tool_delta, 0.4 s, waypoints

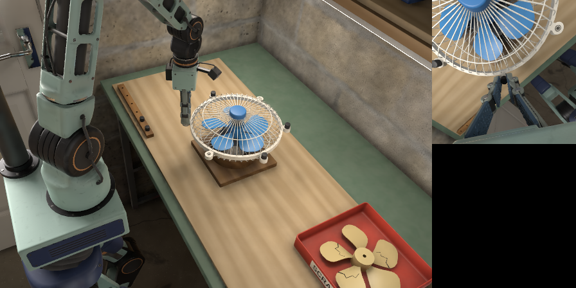R -50 745 870, 0 100 1, -4 1 -100, 15. Base. Camera 913, 4 70 71, 100 -5 0

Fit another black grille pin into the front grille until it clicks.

R500500498500500500515 B500500500
